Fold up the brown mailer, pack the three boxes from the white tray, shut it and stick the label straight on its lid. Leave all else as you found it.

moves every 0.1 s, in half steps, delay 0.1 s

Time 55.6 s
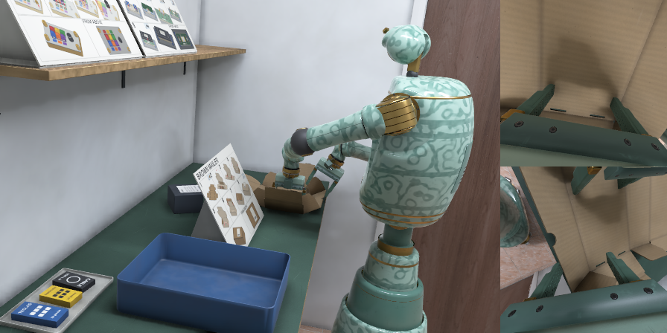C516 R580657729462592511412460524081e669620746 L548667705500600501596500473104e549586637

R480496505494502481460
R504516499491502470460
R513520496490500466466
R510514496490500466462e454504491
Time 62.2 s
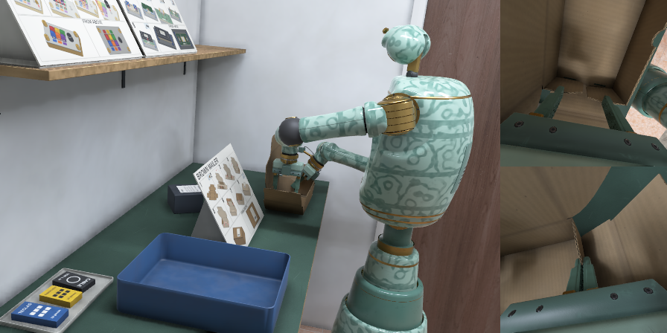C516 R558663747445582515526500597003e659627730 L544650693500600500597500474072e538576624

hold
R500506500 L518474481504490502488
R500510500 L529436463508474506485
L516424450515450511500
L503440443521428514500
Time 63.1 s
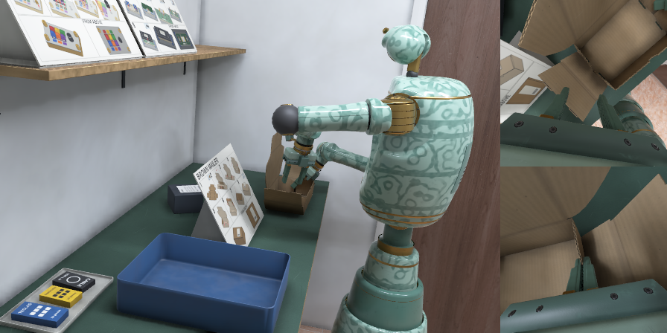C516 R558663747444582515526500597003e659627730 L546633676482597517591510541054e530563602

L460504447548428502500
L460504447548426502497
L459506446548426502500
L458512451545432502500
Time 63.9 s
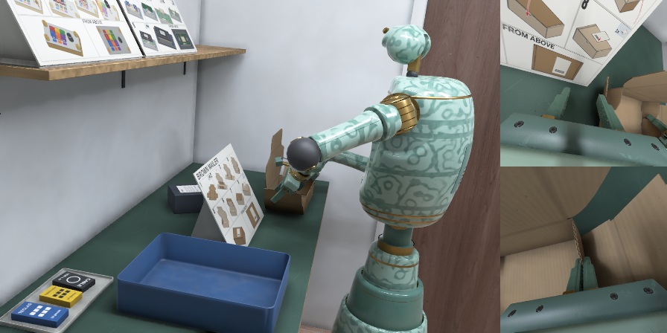C516 R558663747444582515526500597003e660627730 L530643659452577543523463590058e541580568

L523508582544502489500e515544516
L528504596552502485496e522554524
L525504602546502488500
L527504595536502492497e532570544
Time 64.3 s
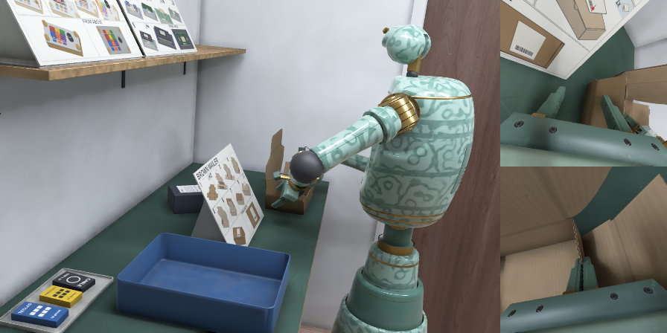C516 R558663747444582515526500597003e660627730 L533647675458562566519435573064e544591572

L523506582516500496500e523556552
L518508565494500503496e504528564
L512512552468500510500e483502586
L511518542446502514500e475488609
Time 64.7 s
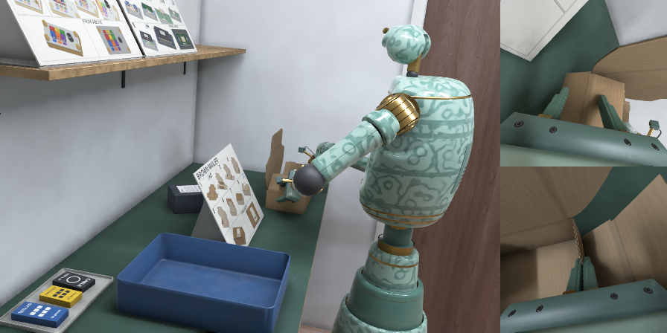C516 R558663747444582515526500597003e660627731 L538649692459555573517426565056e548601583

L509522527438502516500e484486607
R500510500499498499500 L505526512441502513490e498492593
L501530501450502510500e508496577
L501534499456502511490e512502567
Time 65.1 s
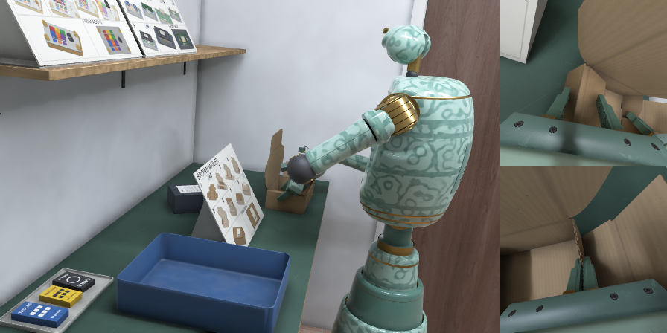C516 R558663748444582515526499597003e660627731 L539653697453574547523459588047e545599604

L500536497457500512500e518504565
L500538497460500509494e523506561
L498528491470500506496e518504540
L496520490481500503484e510504520
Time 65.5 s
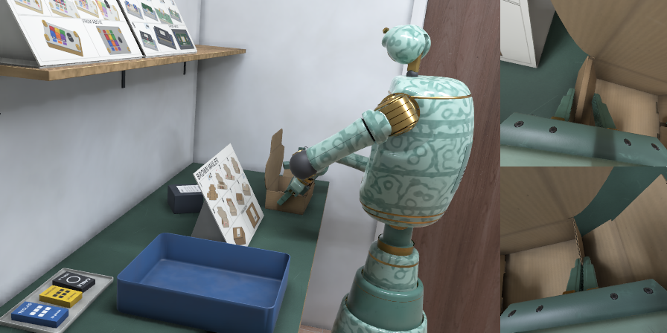C516 R558663748444582515525499597003e660627731 L539660697446581522525491596033e549600618

L494504487491500502500
L494498484496500501481
L495494486
L496492493
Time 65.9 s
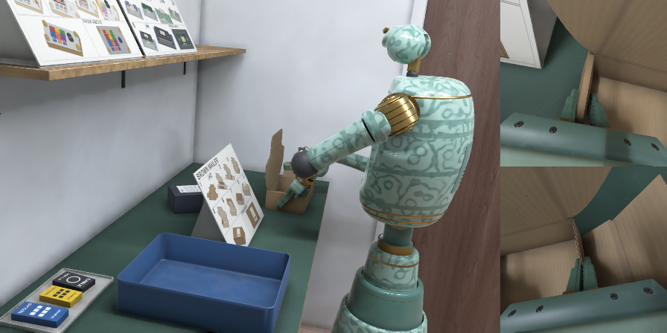C516 R558663747444582515525499597003e659627731 L539662695445582516526498597018e549600619

hold
L497496500
hold
hold
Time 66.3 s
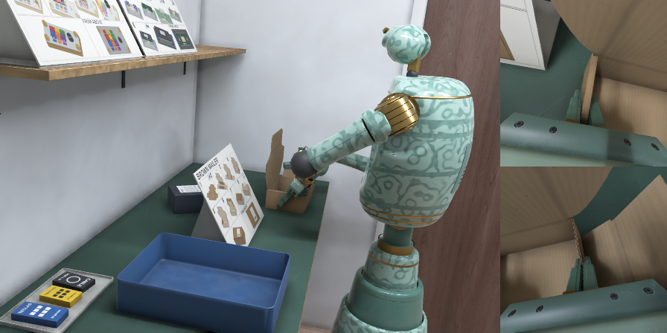C516 R558663747444582514525500597003e660627731 L539661694445582515526500597011e549600618

L497508500
L497518500
L497520500
L500522500
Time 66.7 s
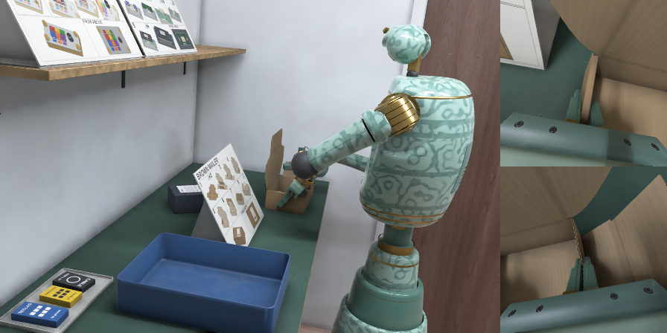C516 R558663747444582515525499597003e659627731 L538663694444582515526500597011e550600618

R500510500 L499520499
L499520499499500499503
L497518497496500501500
L495516494494500505500
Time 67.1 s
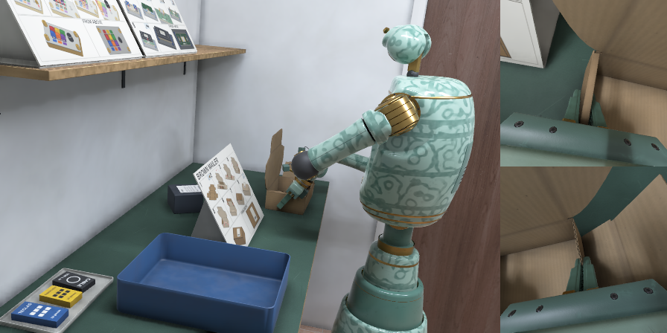C516 R558663747444582515525499597003e659627731 L539664693446583514526500597014e550601618

hold
hold
L497516497498498504500
hold
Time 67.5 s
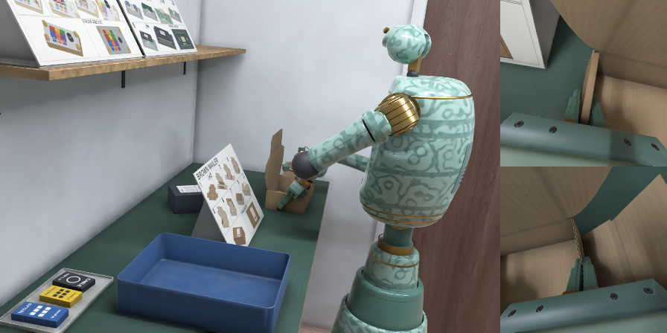C516 R558663747444582515525499597003e659627731 L539664693446583513526502597014e550601619

hold
L496504501504500504495
R501510501499500499519 L497496503507500505500
R501506501 L496496501
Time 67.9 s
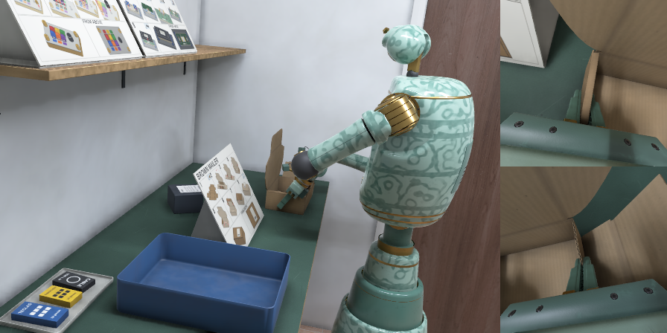C516 R558663747444582515525499597003e659627730 L539664693447583514526501597011e550601619

R506494503499498499525
R529452496 L499506501
R550418487499500501506 L500514500e503500506
R540400493 L500518500
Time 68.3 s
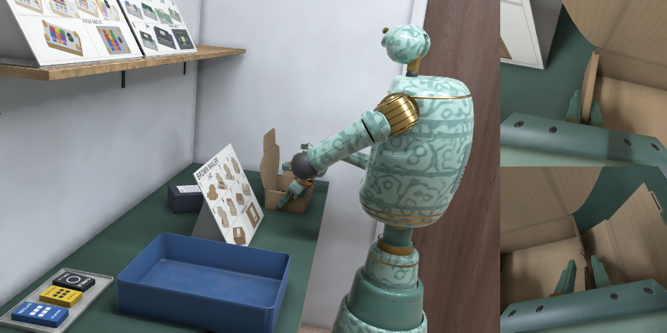C516 R562657747444582514525500597035e662627731 L538663694445583515526500597010e550601618

R516400512499500499503 L500520500
R506422554494500500500
R506452592489500502505 L499518499500500503503
R505470609483498505500e496472564 L499516496497500506500
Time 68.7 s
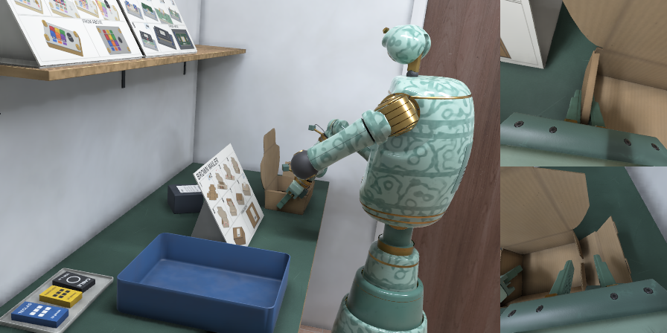C516 R567638754444582512525503597043e661625735 L538664694446583515526500597010e549600619

R505482609477498505507e496472558 L497516494494500505500
R503496611470500509500e493472552 L497516494
R499516603466500510500e485476540 L497514497498500507496
R486556564470500509500e474494510 L497512497501498507500
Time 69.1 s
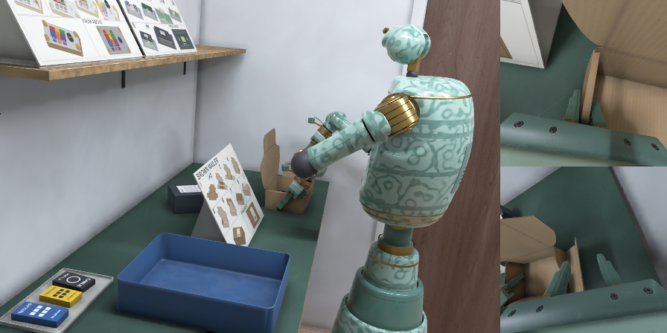C516 R568636778440579495524524594050e660619749 L539664693447584512526502597013e549600619

R474586519477502507510e467512479 L497510500503498506500
R472570472476502506500e476520468 L499508499503500506500
R477532437469500507509e487518468
R478510417456500511500
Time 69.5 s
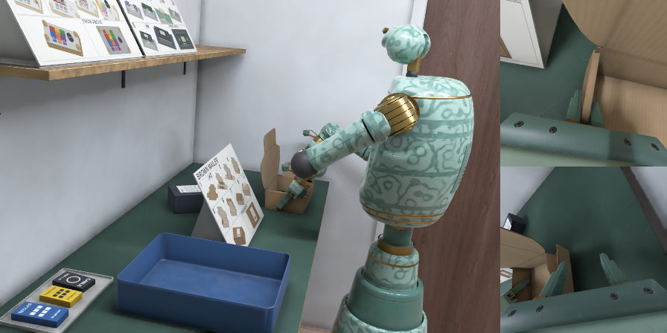C516 R563649779435573478522546586069e654620747 L539664693447583513526501597010e549600619

R476502408450500513494
R475502404454500512500 L499510499
R476506405466498510493
R480508421e495520453
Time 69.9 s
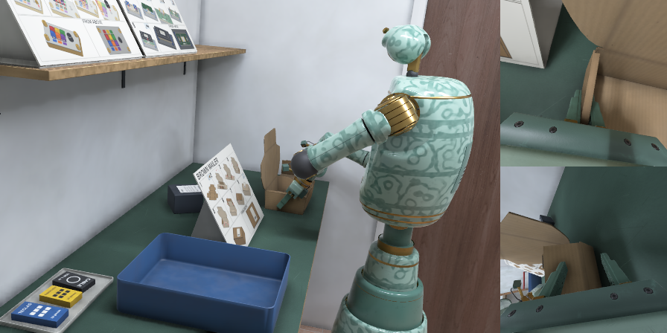C516 R558650759429555456517574565061e653624740 L538664693446583513525501597010e549600619

R484510438506500497496e498516456
R488516454534500490500e503514462
R490520466556500484500e503512462
R494524478560500483500e500510465
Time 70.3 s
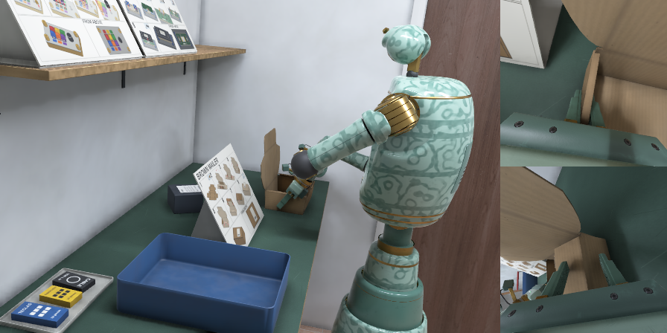C516 R554653746431563464519564575057e653627730 L538664693446583513525501597010e549600619

R496526490554500486489
R500530500546502488500
R500536503540500488490
R500538506540500488491
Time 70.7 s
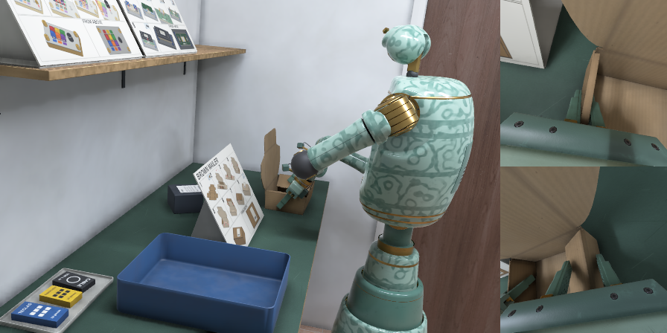C516 R554658745438578493525528593039e653629724 L538664693446583513525501597010e549600619

R498542504539500489496
R500532508530500491500
R504518513519500494481
R505508517
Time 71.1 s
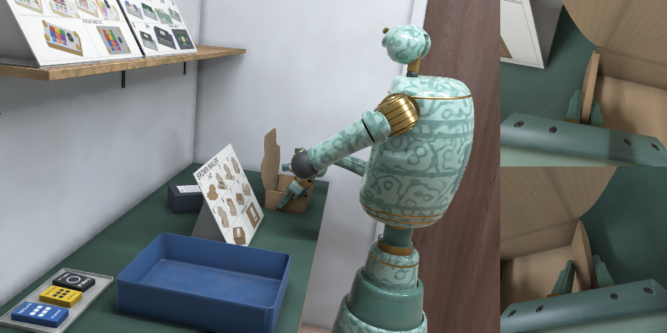C516 R554664746443582513525502597028e654630720 L538664693446583513525501597010e550600619

R505502514501500499490
R505496514500500500490
R502492511500500500491
R501492510
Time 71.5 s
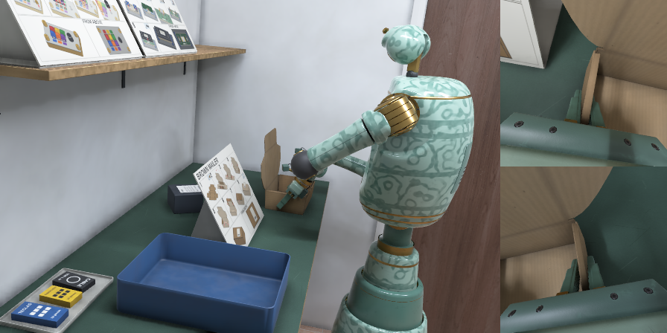C516 R555664748444582514525500597013e654630720 L538664693446583514526501597010e550600619

hold
R500496506
hold
hold
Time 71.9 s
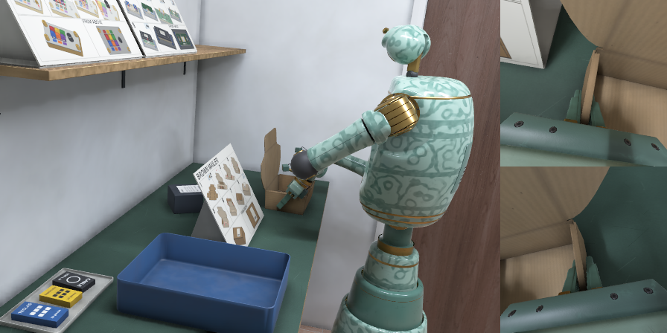C516 R555664748445582514525500597011e654630721 L538664693446583514526501597010e549600619

hold
hold
hold
hold
